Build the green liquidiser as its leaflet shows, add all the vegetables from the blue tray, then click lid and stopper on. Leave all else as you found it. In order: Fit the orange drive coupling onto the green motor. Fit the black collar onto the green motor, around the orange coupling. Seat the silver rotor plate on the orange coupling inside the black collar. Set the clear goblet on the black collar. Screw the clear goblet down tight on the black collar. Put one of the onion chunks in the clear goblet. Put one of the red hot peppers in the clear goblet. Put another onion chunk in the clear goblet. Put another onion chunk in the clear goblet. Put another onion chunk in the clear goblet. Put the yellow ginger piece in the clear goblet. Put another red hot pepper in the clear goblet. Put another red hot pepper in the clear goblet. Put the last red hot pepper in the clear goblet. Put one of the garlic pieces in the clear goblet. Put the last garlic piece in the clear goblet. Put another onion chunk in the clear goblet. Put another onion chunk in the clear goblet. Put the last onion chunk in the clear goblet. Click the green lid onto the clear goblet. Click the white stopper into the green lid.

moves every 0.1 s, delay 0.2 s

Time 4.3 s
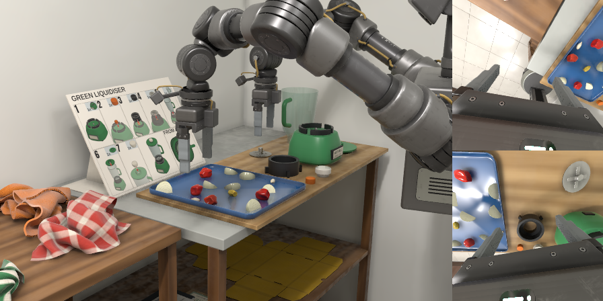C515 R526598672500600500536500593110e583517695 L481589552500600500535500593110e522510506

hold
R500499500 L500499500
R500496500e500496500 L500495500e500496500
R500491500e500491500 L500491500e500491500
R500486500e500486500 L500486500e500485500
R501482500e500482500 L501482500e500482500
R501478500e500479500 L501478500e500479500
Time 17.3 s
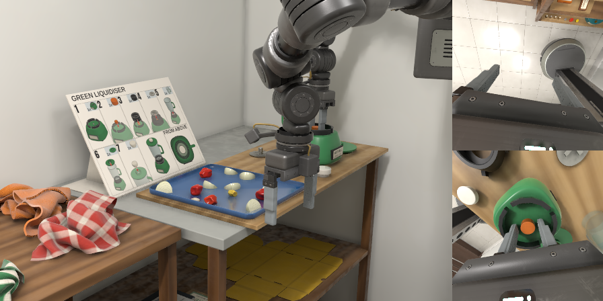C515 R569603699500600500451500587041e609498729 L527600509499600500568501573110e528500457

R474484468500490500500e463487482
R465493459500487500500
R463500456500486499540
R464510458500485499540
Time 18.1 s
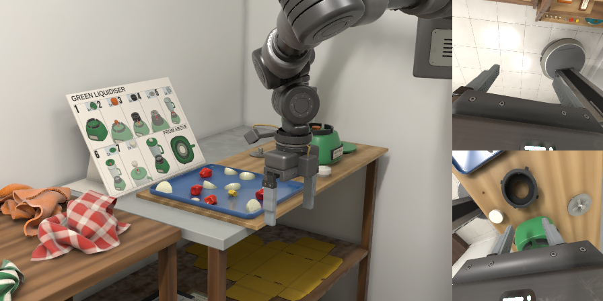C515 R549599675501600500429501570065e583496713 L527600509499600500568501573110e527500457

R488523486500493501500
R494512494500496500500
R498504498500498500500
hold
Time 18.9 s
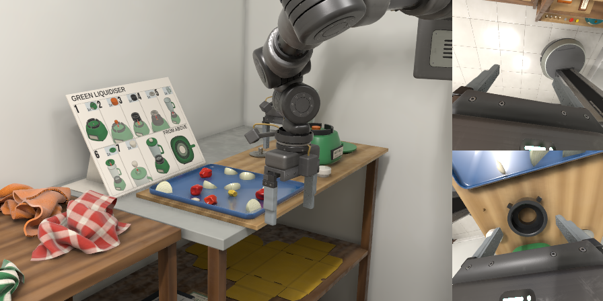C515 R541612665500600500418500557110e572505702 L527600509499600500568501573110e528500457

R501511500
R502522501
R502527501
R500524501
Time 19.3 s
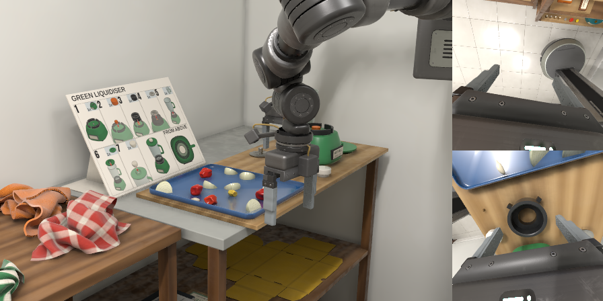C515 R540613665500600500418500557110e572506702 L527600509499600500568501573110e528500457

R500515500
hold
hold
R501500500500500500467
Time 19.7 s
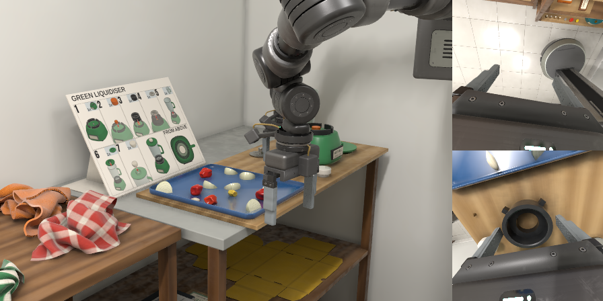C515 R541622665500600500418500557110e572513700 L527600509499600500568501573110e528500457

hold
hold
hold
hold
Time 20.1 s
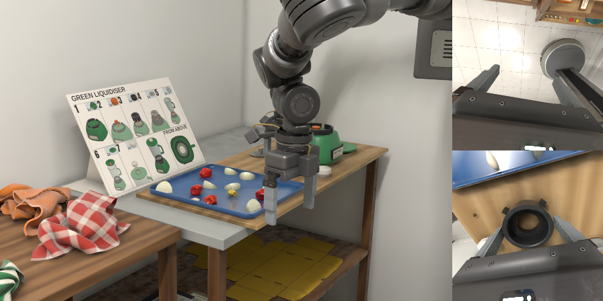C515 R541622665500600500418500557094e572513700 L527600509499600500568501573110e528500457

hold
R500488500
R500475501500501500500
R502461504500505501500e504470512
R507454507500509500500
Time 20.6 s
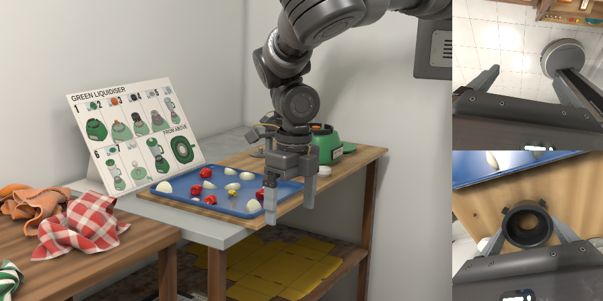C515 R541621665500600500418500557091e572512700 L527600509499600500568501573110e528500457

R511453511500513500500
R513456515500517499500
R516464519500519499500
R519471523500519500500
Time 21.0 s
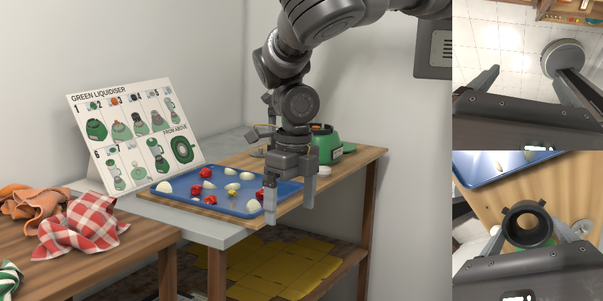C515 R543604668499600500425499566091e576500706 L527600509499600500568501573110e528500457

R523481527500519500500
R526490531499519500500e533490525
R529497534499518499500e536495525
R530500536500518500500
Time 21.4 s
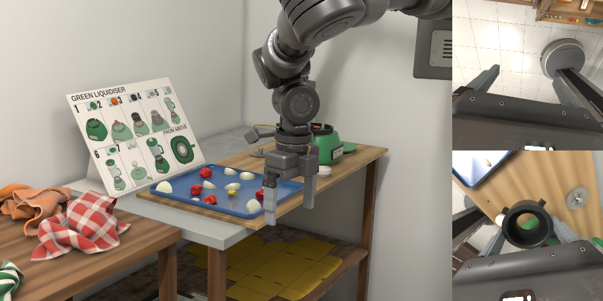C515 R551592677499600501445499584091e586492716 L527600509500600500568501573110e528500457

R530502535500518500500
R527501532500517500500
R522502526500514499500
R516501518500510500500
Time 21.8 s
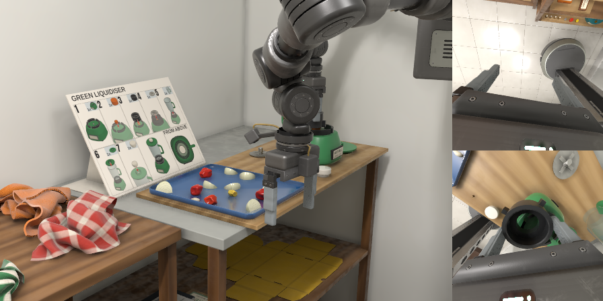C515 R562591690499600500468500595091e602492726 L527600509499600500568501573110e528500457

R508500509
hold
R499499500501500499500
hold
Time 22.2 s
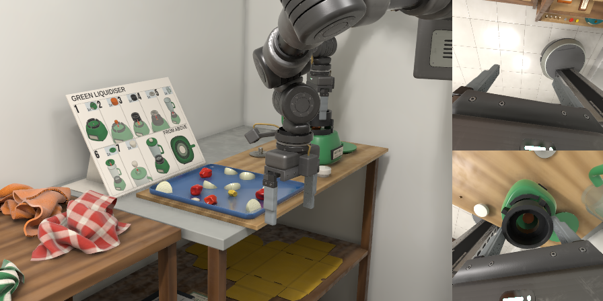C515 R570592699499600500483500599091e612493731 L527600509499600500568501573110e528500457

R500500500500500500500
R501502500
R501505500
R500506500
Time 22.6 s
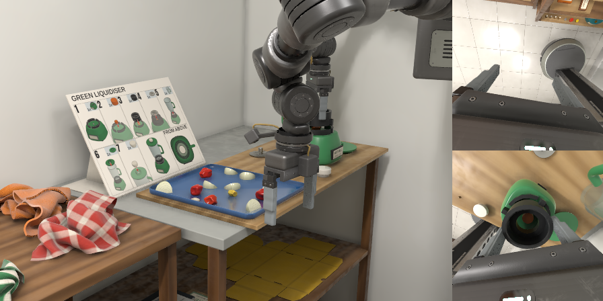C515 R569592699500600500483500599091e611493730 L527600509499600500568501573110e528500457

R499505500
R499504500
R500503500
R501502500
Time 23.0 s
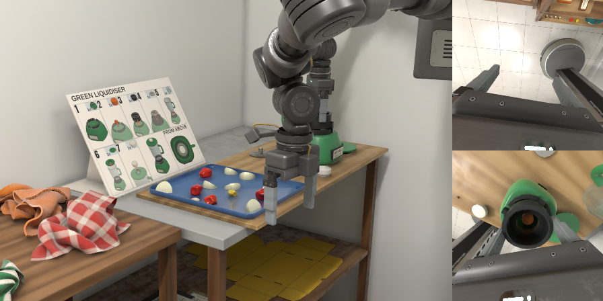C515 R569594699500600500483500599091e611494730 L527600509499600500568501573110e528500457

R501501500
hold
hold
hold
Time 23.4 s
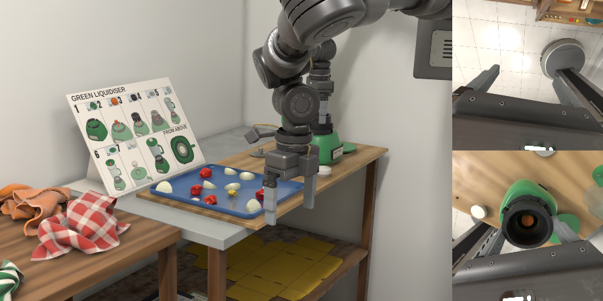C515 R569595699500600500483500599091e611495730 L527600509499600500568501573110e528500457

R500503500
R500507500
R500509500
R500508500e496503498
R500505500e496500498
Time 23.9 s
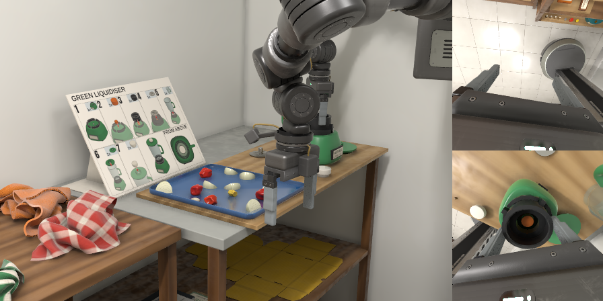C515 R569597699500600500483500599091e611496730 L527600509499600500568501573110e528500457

hold
hold
hold
R500501500500501500514
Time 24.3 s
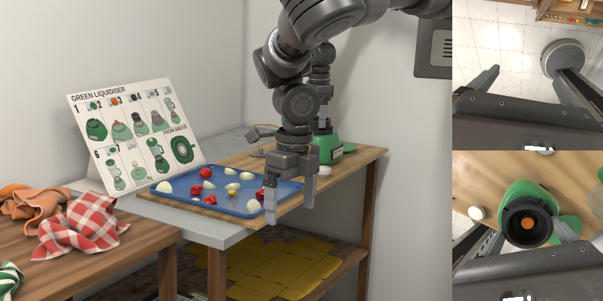C515 R569599699500600500483500599091e610496730 L527600509499600500568501573110e528500457

R500500500
hold
R500497500
R500486500
R497474501
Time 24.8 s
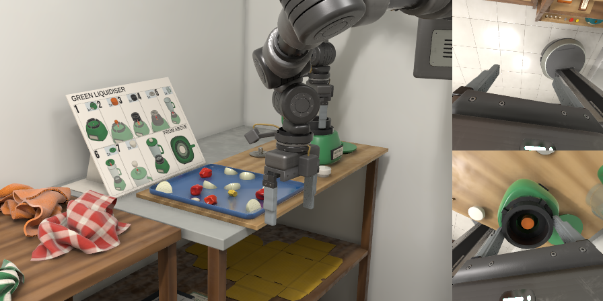C515 R569599699500600500484500599105e610496730 L527600509499600500568501573110e528500457

R487463504
R474461507500500500460
R460476509500500500460
R454500510500500500460e468498485
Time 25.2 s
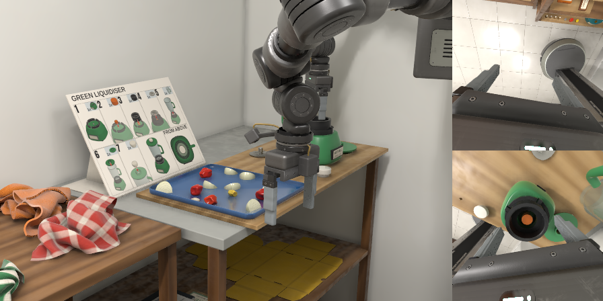C515 R567590699500600500484500599105e611491730 L527600509499600500568501573110e528500457

R455524512500500500460e464512482
R458537514500500500460e464520481 Le500500499
R462544514501500500464
R463544514
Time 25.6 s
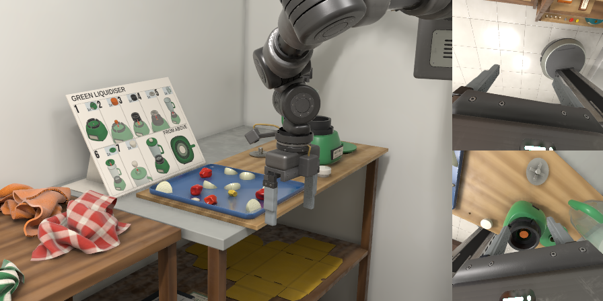C515 R550587703500600500484500599069e600489725 L527600509499600500568501573110e528500457

R465545513
R466541512
R472534510
R480525508
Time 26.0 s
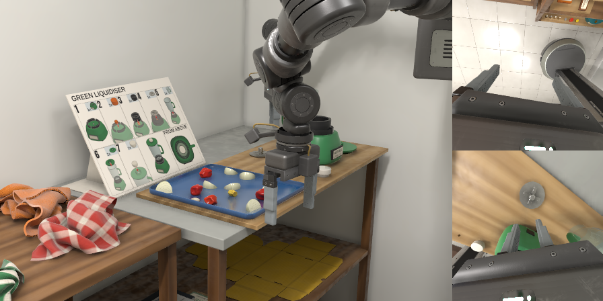C515 R535604709501600500484500599033e586501715 L527600509499600500568501573110e528500457

R490513505
hold
R500500500
hold
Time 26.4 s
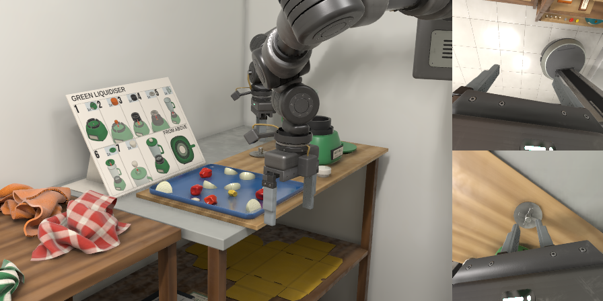C515 R527615712500600500484500599033e577510707 L527600509500600500568501573110e528500457

hold
R501511500
R501520500
R502525500
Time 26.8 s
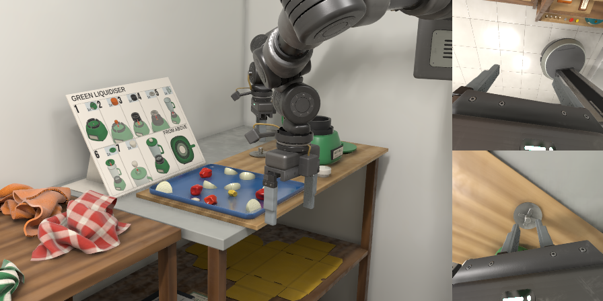C515 R527615712500600500484500599033e578510707 L527600509499600500568501573110e528500457

R500521501
R501514500
hold
hold
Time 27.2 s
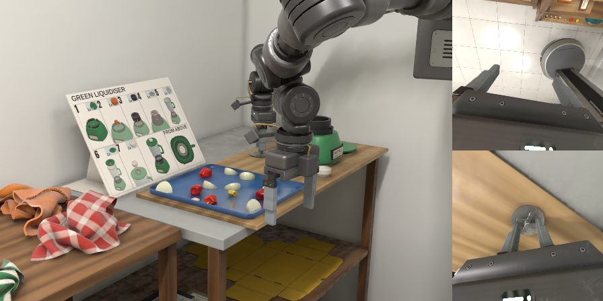C515 R527624712500600500484500599033e576517703 L527600509499600500568501573110e528500457

R500499501500500500467
hold
hold
R500500500
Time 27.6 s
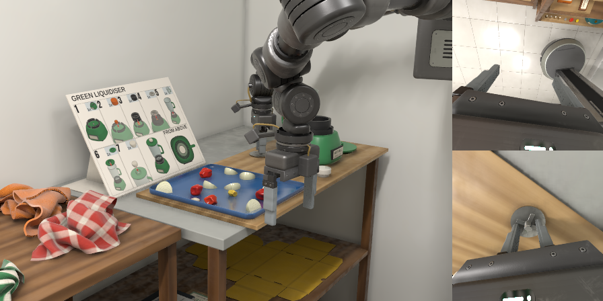C515 R527625712500600500484500599033e576518703 L527600509499600500568501573110e528500457

hold
hold
hold
hold
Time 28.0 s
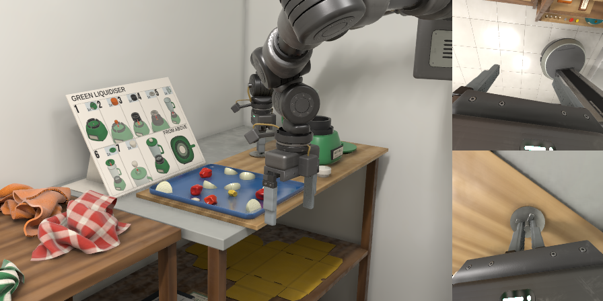C515 R527625712500600500484500599013e576518703 L527600509499600500568501573110e528500457

R500488500
R501474500e505476512
R507459498e512465522
R515451495e518460527
R521447493e525459529
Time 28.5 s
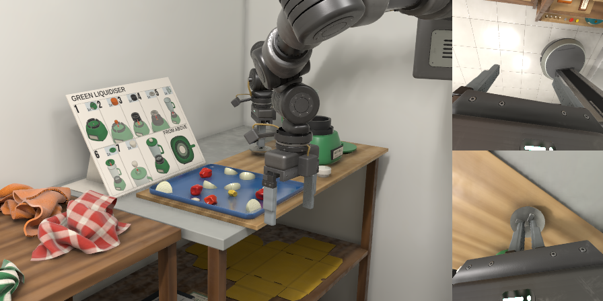C515 R527618712500600501484499599013e577514705 L527600509500600500568501573110e528500457

R526449492e527462527
R532453490e530466526
R536457489e533469524
R543469486
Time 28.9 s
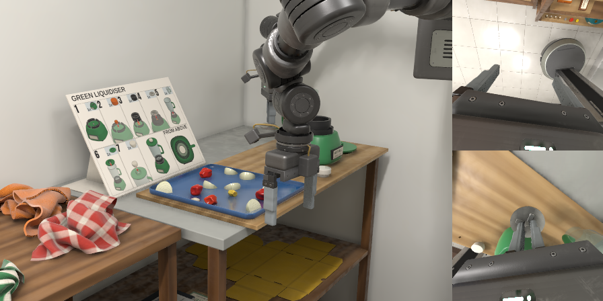C515 R536598709499600501484499599013e586498716 L527600509499600500568501573110e528500457

R549484484
R553495483
R551500484
R542502487e525499511
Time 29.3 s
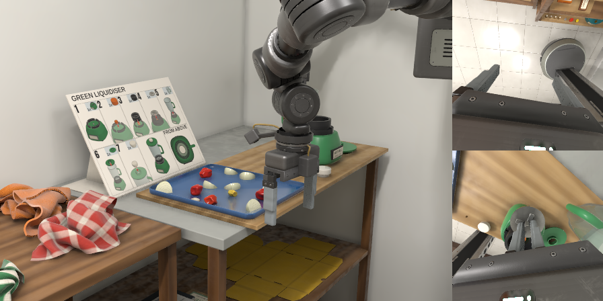C515 R553587704499600501484499599013e600489725 L527600509499600500568501573110e527500457

R529502491e518499508
R515501494
hold
hold
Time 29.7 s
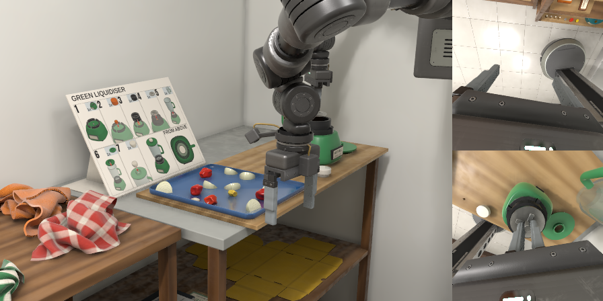C515 R569588699499600500484500599013e611489730 L527600509499600500568501573110e527500457

R500500501
hold
R501501500
R500503500
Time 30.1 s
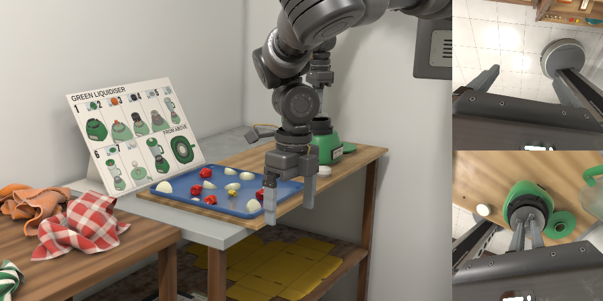C515 R569588699500600500484500599013e612490730 L527600509499600500568501573110e528500457

R500506500
R500509500
R500510500
R501511500
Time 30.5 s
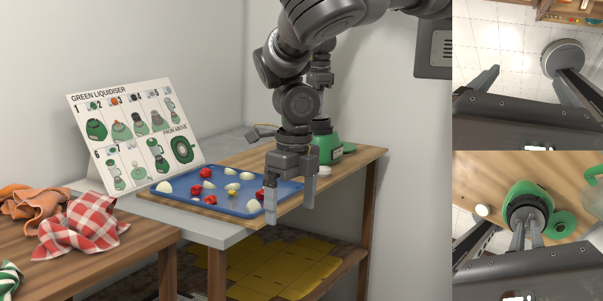C515 R569590699500600500484500599013e612491730 L527600509499600500568501573110e528500457

R501511500
R500510500
R499509500
R500508500
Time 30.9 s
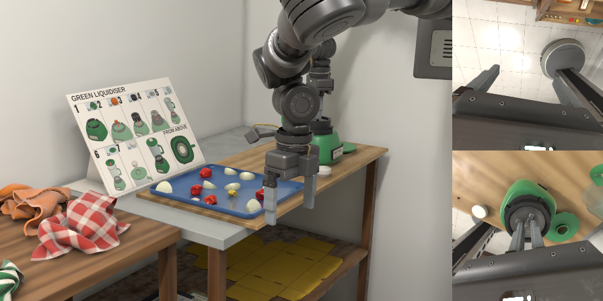C515 R569594699500600500484500599013e611494730 L527600509499600500568501573110e528500457

R500506500
hold
hold
hold
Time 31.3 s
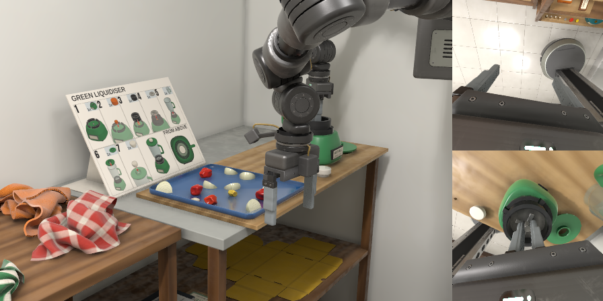C515 R569597699500600500484500599013e610495730 L527600509499600500568501573110e528500457

hold
R500501500500500500515
R500500500
hold
R500498500
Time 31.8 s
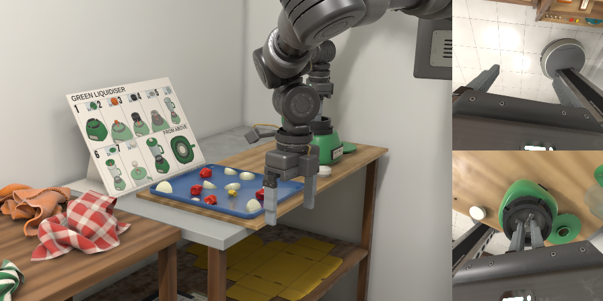C515 R569597699500600500484500599018e610496730 L527600509499600500568501573110e527500457

R499487500500499500500
R497475502500497500540
R491468507500491500540e504478502
R485467513500485500537e500476499
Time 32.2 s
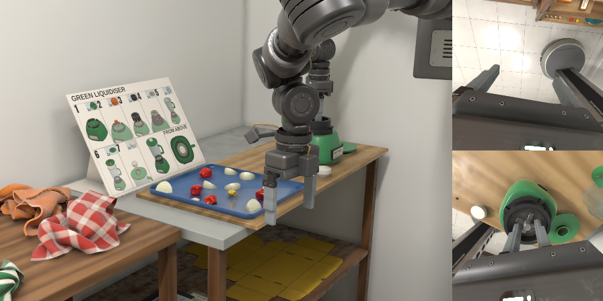C515 R569594699500600500483500598035e611495730 L527600509499600500568501573110e528500457

R480470516500482500500
R479474517500481500500
R479476517500480500500
R479476518500480500500
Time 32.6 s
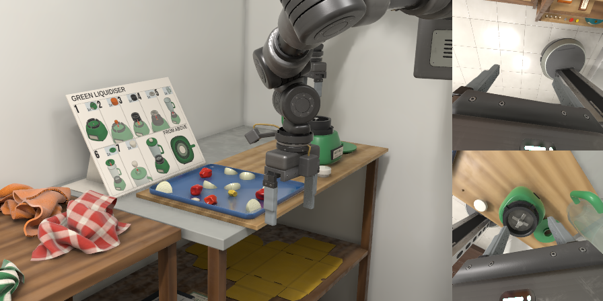C515 R563581704500600500463500593080e611486730 L527600509499600500568501573110e528500457

R479477518500480500500
R479479520500480500500
R480483525501480500500
R481488532501481500500
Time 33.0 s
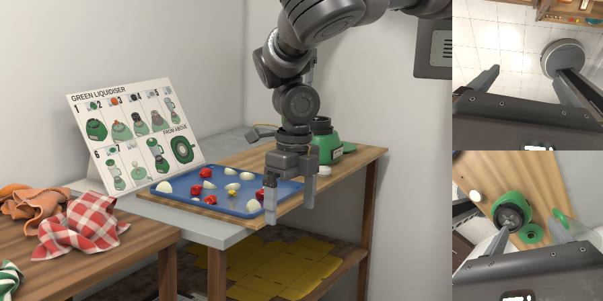C515 R554572711500600499439500579080e609480728 L527600509499600500568501573110e527500457

R488500542500483500500e493496496
R497511549500486500500
R511514552501486500500
R521512552501484500500
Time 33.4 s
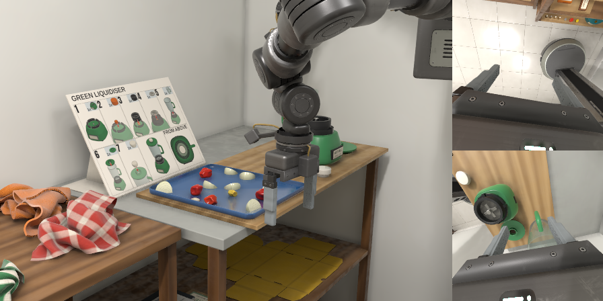C515 R548569725500600499421501561080e605477726 L527600509499600500568501573110e528500457

R528508549500483501500e522510511
R530506544500483501500
R526504535501486500500
R517502524501490500500
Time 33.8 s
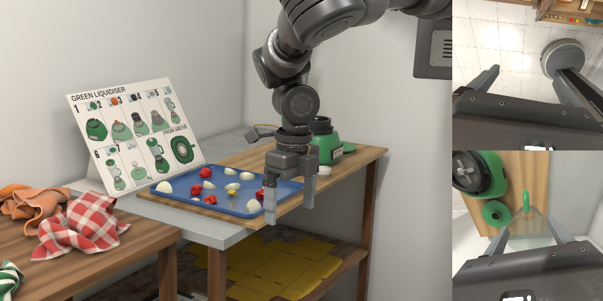C515 R556573746500600499409500542080e609480728 L527600509499600500568501573110e528500457

R508501512
hold
R500500500
hold
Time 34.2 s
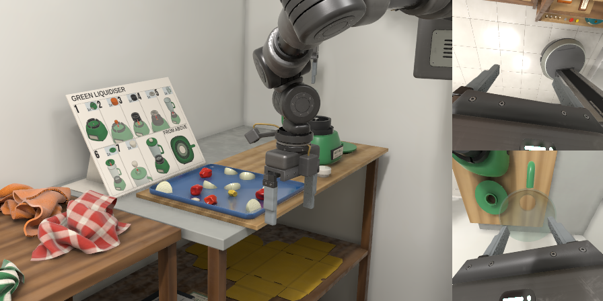C515 R562574754500600500405500531080e615482731 L527600509499600500568501573110e528500457

hold
R501511500
R500522499e497519501
R500531499e497526501
R500533501
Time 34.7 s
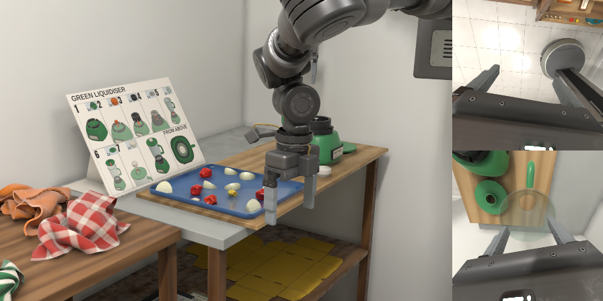C515 R563575754500600500405500531080e615483731 L527600509499600500568501573110e528500457

R500531501
R499524500500499501513
R500513499
R501504500500500500500
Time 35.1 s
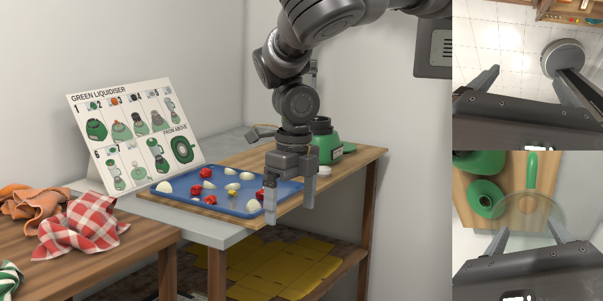C515 R563588754500600500405500531080e613492731 L527600509499600500568501573110e527500457

hold
hold
hold
hold
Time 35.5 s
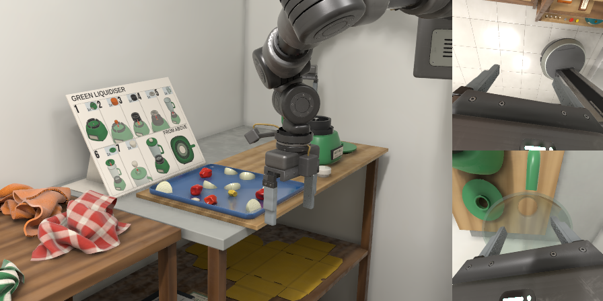C515 R562591754500600500405500531091e612494730 L527600509499600500568501573110e527500457

R500494500501500500514
R500488499501499500500
R500476497500494500500
R501467495500486500500
R501464491500475500500
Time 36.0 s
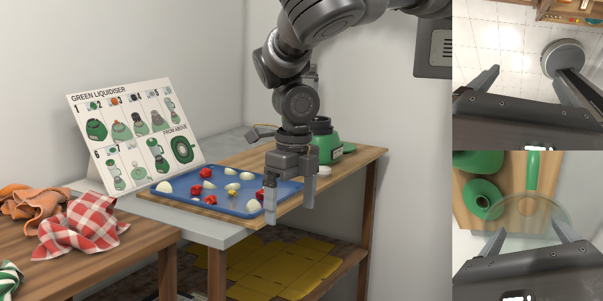C515 R562590754500600500405500530094e613493731 L527600509499600500568501573110e527500457

R502466487500466500500
R502467485500462500500
R502467486500461500500e509474499
R502468486499461500500
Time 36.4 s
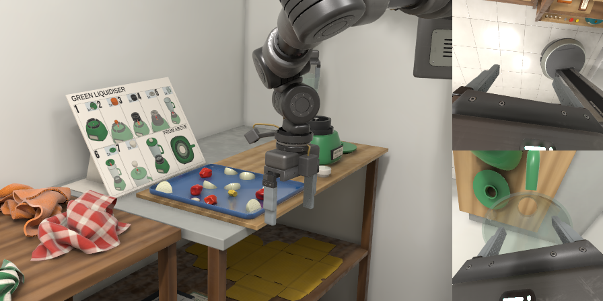C515 R563577751500600500400500499095e616485731 L527600509499600500568501573110e527500457

R502468485499460500500
R502470483500461500500
R502474481500461500500
R503480478500461500500
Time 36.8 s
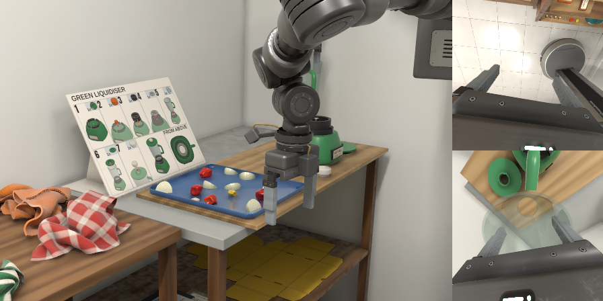C515 R564564745500600500416500446095e620475731 L527600509499600500568501573110e528500457

R503484475499460500500
R504488472499461500500e505488498
R504492470500461500500e503487497
R504496467500461500500
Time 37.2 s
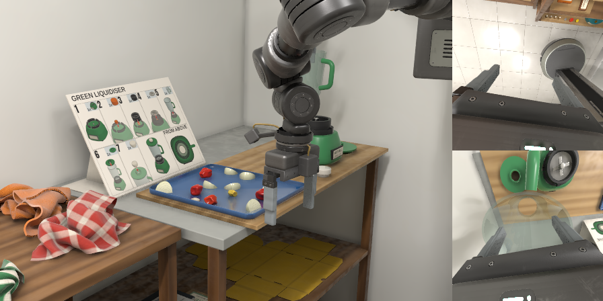C515 R565556737500600500457500410095e623470730 L527600509499600500568501573110e527500457

R504498466500461500500
R504499465499461500500
R505500465499461499500
R505500465500461499500
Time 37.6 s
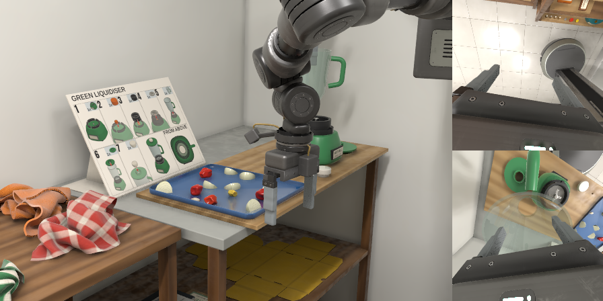C515 R566554724499600501512501401095e624466730 L527600509499600500568501573110e527500457

R505500466500461500500e493492495
R504500466500461500500
R505499468499464500500
R503499474499471500500
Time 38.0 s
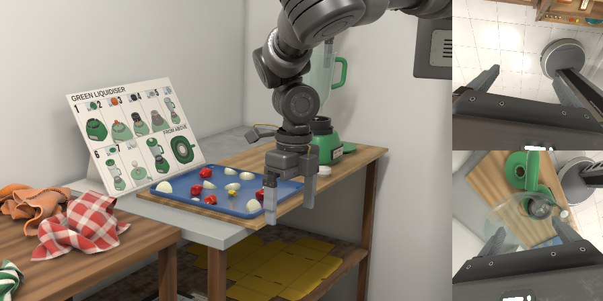C515 R568554710500600501563501422095e622464728 L527600509499600500568501573110e527500457

R503499482500480500500
R501500491500490499500
hold
R500499500
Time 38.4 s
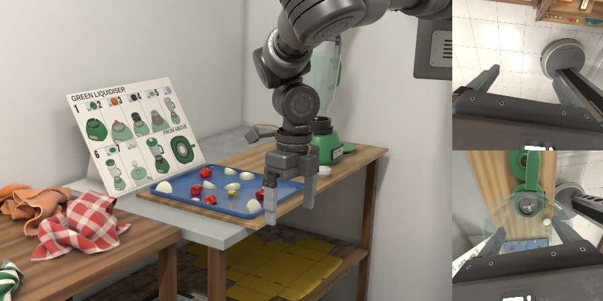C515 R569554699499600500589501455095e619462727 L527600509499600500568501573110e528500457

hold
hold
hold
R500501499
R499504499
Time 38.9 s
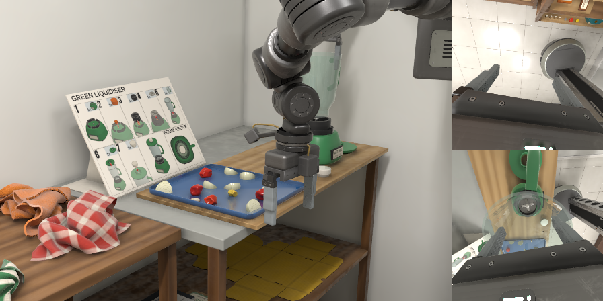C515 R569554699500600500590500457095e618462727 L527600509499600500568501573110e528500457

R499506499
R499507500
R500507500
R501507500
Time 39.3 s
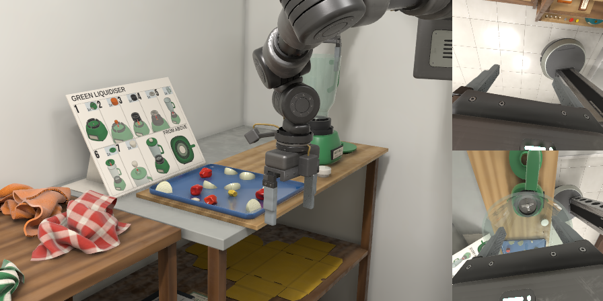C515 R569556698500600500590500457095e617463727 L527600509499600500568501573110e528500457

R501507499
R501507499
R500504500
hold
